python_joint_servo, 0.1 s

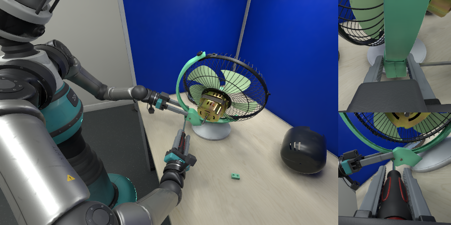R joints 64 61 -114 95 -129 -47 51, 429 -107 81, 52 85 4, 66 -38 -65, 30. L joints 18 33 -40 118 6 -44 32, 495 38 90, 84 -42 -35, -45 -90 -1, 38. Torso joints 157. Camera 256 -515 507, 22 78 -58, 95 -30 -3
right.servo_j([1.112, 1.057, -1.988, 1.664, -2.243, -0.827, 0.899])
right.gripper.move(0.030)
left.servo_j([0.312, 0.569, -0.693, 2.053, 0.103, -0.763, 0.566])
left.gripper.move(0.038)
torso.move(0.157)

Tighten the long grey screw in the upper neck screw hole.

right.servo_j([1.110, 1.046, -1.983, 1.662, -2.236, -0.820, 0.894])
right.gripper.move(0.000)
left.servo_j([0.318, 0.578, -0.700, 2.050, 0.127, -0.745, 0.561])
left.gripper.move(0.026)
